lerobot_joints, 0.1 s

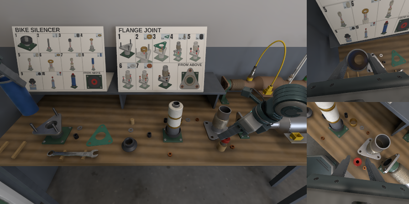R joints 113 68 -123 131 76 -55 -149, 529 -298 107, 33 23 -92, 57 -82 0, 58. L joints 121 72 -110 93 -88 77 18, 642 553 270, 41 -2 -91, -4 -100 0, 69. Torso joints 606. Base. Head 0 40. Camera 140 1 591, 77 0 -64, 0 -100 0
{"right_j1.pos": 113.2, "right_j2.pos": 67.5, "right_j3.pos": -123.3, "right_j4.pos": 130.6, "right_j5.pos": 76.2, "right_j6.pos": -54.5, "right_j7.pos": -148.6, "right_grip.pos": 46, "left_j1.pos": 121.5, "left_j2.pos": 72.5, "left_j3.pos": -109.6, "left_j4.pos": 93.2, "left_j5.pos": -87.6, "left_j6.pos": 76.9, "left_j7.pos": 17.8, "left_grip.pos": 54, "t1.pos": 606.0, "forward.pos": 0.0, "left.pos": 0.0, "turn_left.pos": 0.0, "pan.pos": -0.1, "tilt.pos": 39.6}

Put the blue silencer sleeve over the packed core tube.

{"right_j1.pos": 112.8, "right_j2.pos": 67.5, "right_j3.pos": -123.5, "right_j4.pos": 130.6, "right_j5.pos": 75.6, "right_j6.pos": -54.2, "right_j7.pos": -148.4, "right_grip.pos": 46, "left_j1.pos": 123.5, "left_j2.pos": 69.3, "left_j3.pos": -108.1, "left_j4.pos": 98.5, "left_j5.pos": -85.5, "left_j6.pos": 79.0, "left_j7.pos": 21.8, "left_grip.pos": 46, "t1.pos": 609.3, "forward.pos": -0.2, "left.pos": -0.2, "turn_left.pos": 0.0, "pan.pos": -0.1, "tilt.pos": 39.6}
